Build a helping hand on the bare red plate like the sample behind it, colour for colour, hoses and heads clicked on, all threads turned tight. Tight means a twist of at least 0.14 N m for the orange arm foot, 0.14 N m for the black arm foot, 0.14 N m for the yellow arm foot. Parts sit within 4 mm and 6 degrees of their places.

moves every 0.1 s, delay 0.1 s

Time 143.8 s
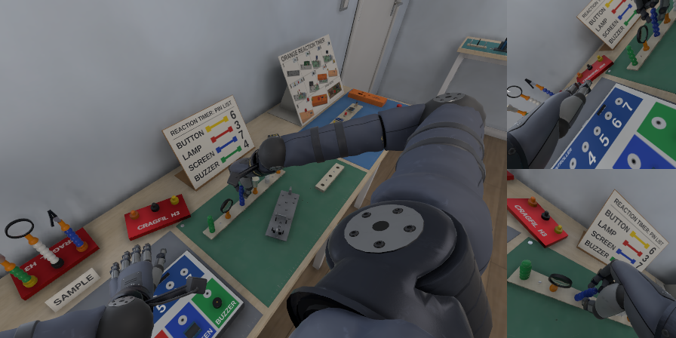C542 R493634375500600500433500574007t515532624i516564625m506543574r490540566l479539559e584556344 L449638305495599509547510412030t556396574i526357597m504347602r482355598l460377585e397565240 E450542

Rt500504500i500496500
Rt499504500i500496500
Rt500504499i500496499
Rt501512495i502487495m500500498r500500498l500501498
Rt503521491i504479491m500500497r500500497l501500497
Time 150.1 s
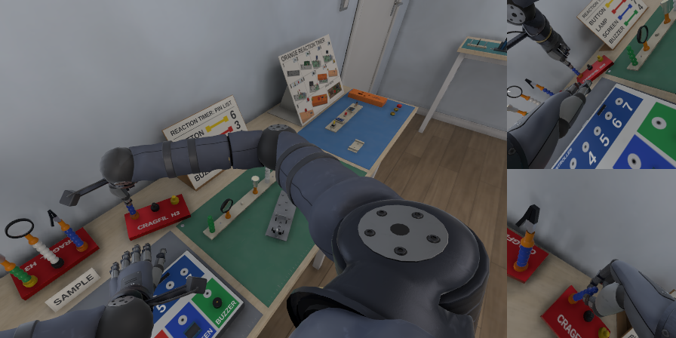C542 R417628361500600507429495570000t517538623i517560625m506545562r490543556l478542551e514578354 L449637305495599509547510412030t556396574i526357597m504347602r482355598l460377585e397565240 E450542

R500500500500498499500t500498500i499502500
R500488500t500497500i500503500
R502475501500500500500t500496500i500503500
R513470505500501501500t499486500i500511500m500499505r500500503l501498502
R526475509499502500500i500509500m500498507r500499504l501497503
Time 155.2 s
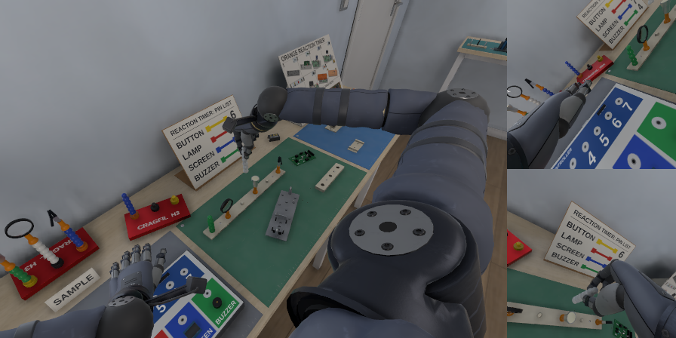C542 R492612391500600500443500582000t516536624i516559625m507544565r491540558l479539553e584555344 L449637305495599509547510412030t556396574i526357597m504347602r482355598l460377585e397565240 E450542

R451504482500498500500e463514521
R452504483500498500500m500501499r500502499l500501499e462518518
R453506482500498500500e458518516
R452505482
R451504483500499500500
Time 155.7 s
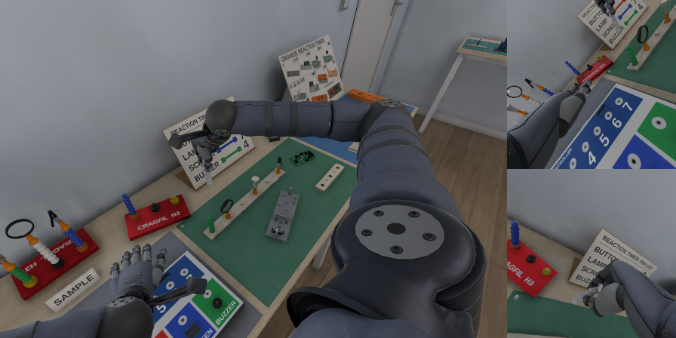C542 R465615381500600500440500580001t516536624i516559625m507545563r490543556l478541551e563565355 L449638305495599509547510412030t556396574i526357597m504347602r482355598l460377585e397565240 E450542

R452504482500498500500
R452504482
R453504483500498501500
R455504484
R464503487501499500500e465503499
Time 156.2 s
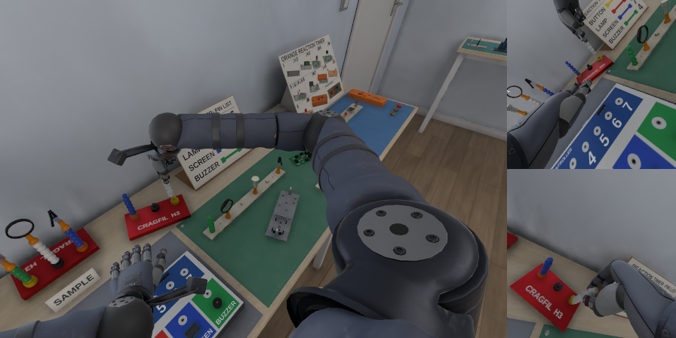C542 R438618371500600500438500578001t516536624i516559625m507545563r490543556l478541551e537572358 L449638305495599509547510412030t556396574i526357597m504347602r482355598l460377585e397565240 E450542

R474502489501499500500
R486501494
hold
hold
hold
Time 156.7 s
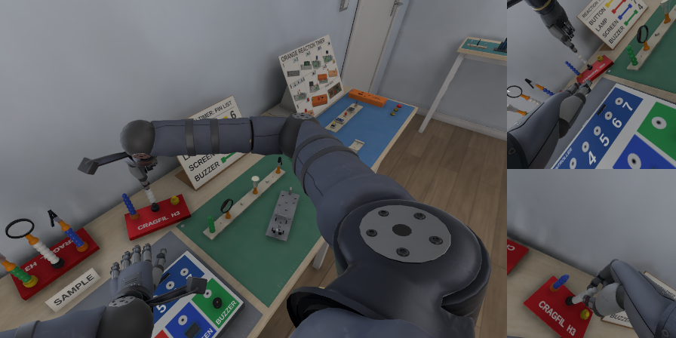C542 R429619367500600501437500578001t516536624i516559625m507545563r490543556l478541551e525574357 L449638305495599509547510412030t556396574i526357597m504347602r482355598l460377585e397565240 E450542

hold
hold
R500504500501500502500t504531486i506469484l500501500
R501509499502500505500t504532485i507468483
R501511499502500504500t504533484i507467482
R501509500501500502500
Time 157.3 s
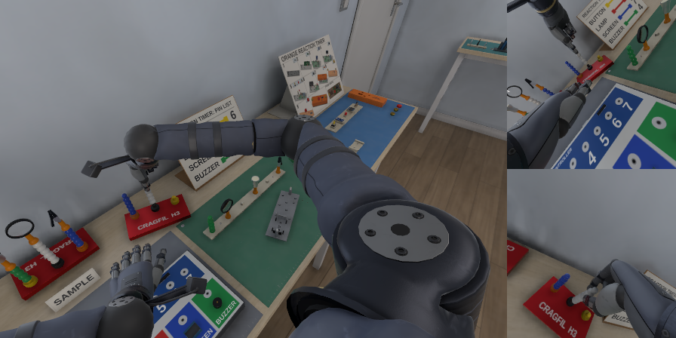C542 R429621367497600502437496578000t515537624i516559625m507545563r490543556l478542551e527575357 L449638305495599509547510412030t556396574i526357597m504347602r482355598l460377585e397565240 E450542

R500507499
R500506499
R500506500
R501507500
R502510500
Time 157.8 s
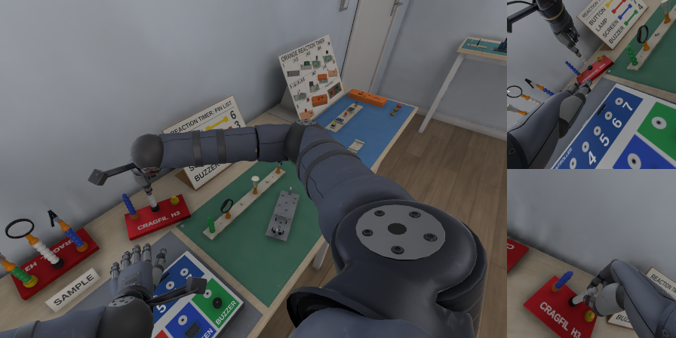C542 R429624367495600503437494578000t515537624i516559625m507545563r490543556l478542551e528577357 L449638305495599509547510412030t556396574i526357597m504347602r482355598l460377585e397565240 E450542

R502512500
hold
hold
hold
R502516501
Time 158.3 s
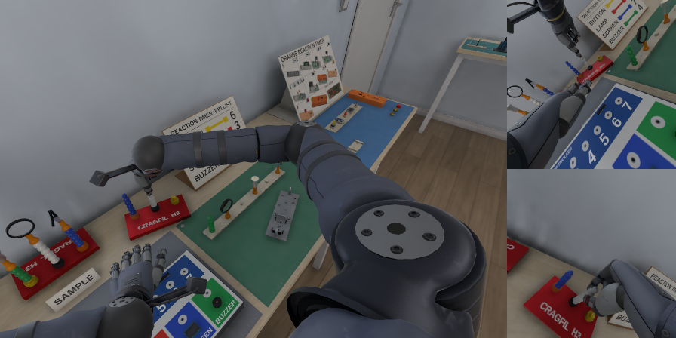C542 R428624368494600504437493578000t515537624i516559625m507545563r490543556l478542551e528578357 L449638305495599509547510412030t556396574i526357597m504347602r482355598l460377585e397566240 E450542

R503519501
R504522501
R504524501
hold
hold
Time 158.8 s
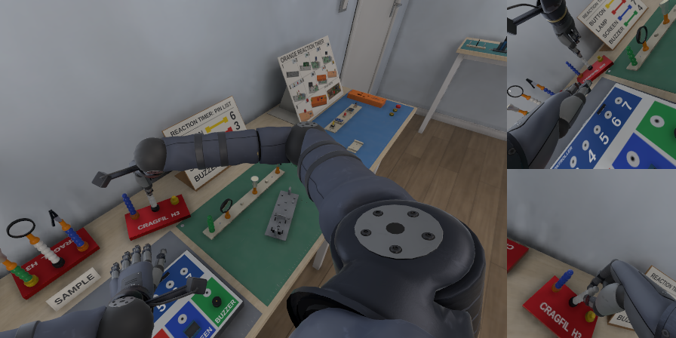C542 R428625368492600504437492577000t515537624i516560625m507545563r490543556l478542551e528578358 L449638306495599509547511412030t556396574i526357597m504347602r482355598l460377585e396566241 E450542

hold
R502518501
R501512501
R500505500
R500500500
R500499500
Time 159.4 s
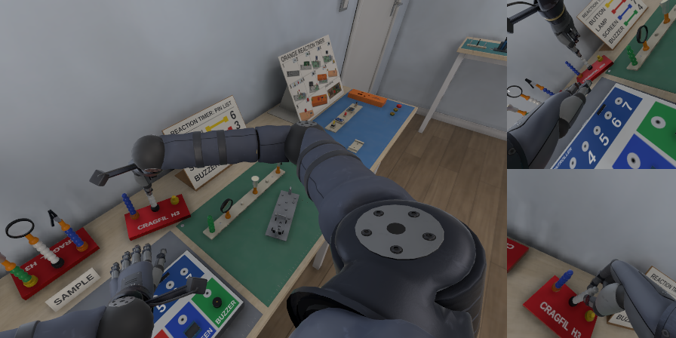C542 R429624367495600503437494578000t515537624i516559625m507545563r490543556l478542551e528577357 L449638305495599509547510412030t556396574i526357597m504347602r482355598l460377585e397565240 E450542

hold
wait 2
R500501500500499500500t503525489i505474488
R500502500500498500500t501509497i502491497
R500502500500498500500t500499500i500501500
R500500500t500498500i500502500
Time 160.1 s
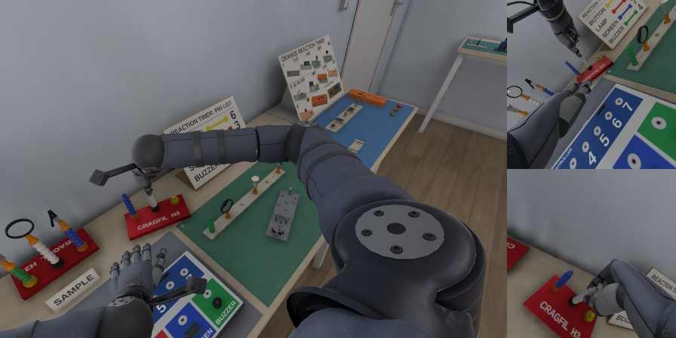C542 R429624367495600503436494577001t515537624i516560625m507545563r490543556l478542551e528578357 L449638305495599509547510412030t556396574i526357597m504347602r482355598l460377585e397565240 E450542

R500488500500499500500t500497500i499503500
R502476499t500496500i499503500e503486504
R511472494500497500500t500487500i499511499m500499505r500500503l501498502
R522479487500495499500t500487500i500509500m500499504r500499504l500499503
R533492482500494499500t500491500m500499507r500498507l501498506
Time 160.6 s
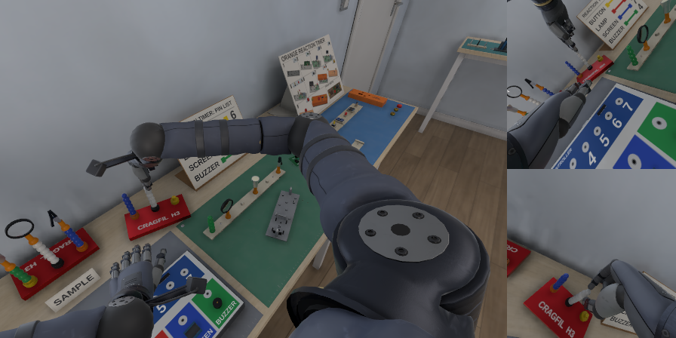C542 R431616366495600503434494575011t515530624i515566626m507545564r490543557l478541552e531573358 L449638305496599509547510412030t556396574i526357597m504347602r482355598l460377585e397565240 E450542

R540504479499492499500m499499507r500499504
R542510478499491498500m499500506r500501503l500500502
R542511479499491498500m500500504r500500502l500500502
R542513481499489498500
R542515484499487498500m500500501l501499502
